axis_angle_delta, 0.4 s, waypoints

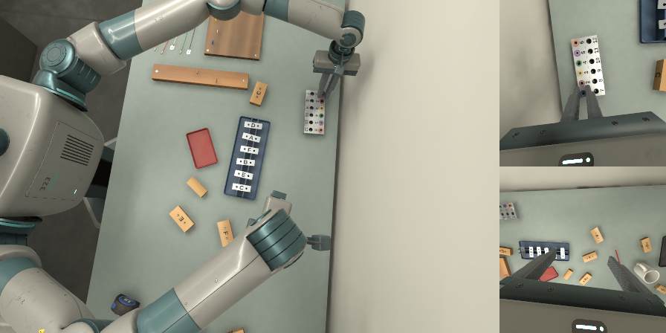R 665 -6 1084, 0 0 -100, 0 -100 0, 128. L 747 481 844, 6 -26 -96, -98 -21 0, 15. Base. Camera 613 16 1779, -4 16 -99, 96 29 1

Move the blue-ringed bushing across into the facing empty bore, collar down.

right position: 0.0 0.0 0.0; rotation: 0.66 -0.74 -0.09 0.1
left position: -2.0 -0.4 1.5; rotation: 0.94 -0.33 -0.03 0.1; gripper: 0.8
base: 0.0 0.0 0.0
